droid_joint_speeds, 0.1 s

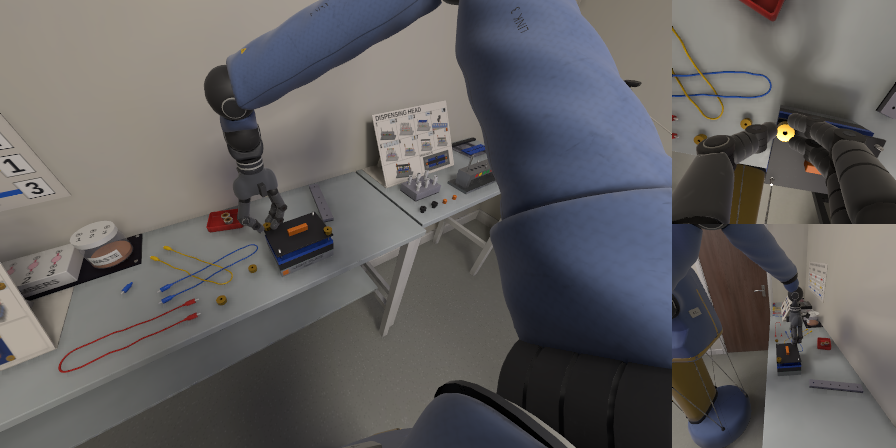R joints 124 22 -124 111 -60 22 -110, 707 -60 121, 0 0 -100, 27 -96 0, 13, tips 0 -20 177, 15 14 178, -15 17 178. Torso joints 620. Base. Camera 134 -37 593, 69 -29 -66, -39 -92 0

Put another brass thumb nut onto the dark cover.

[-0.11, 0.07, 0.17, -0.04, -0.18, -0.01, 1.83, 1.00, 0.000, 0.000, 0.000, 0.000, 0.000, 0.000, 0.000, 0.000, 0.000, -0.005, 0.000, 0.000, 0.00]
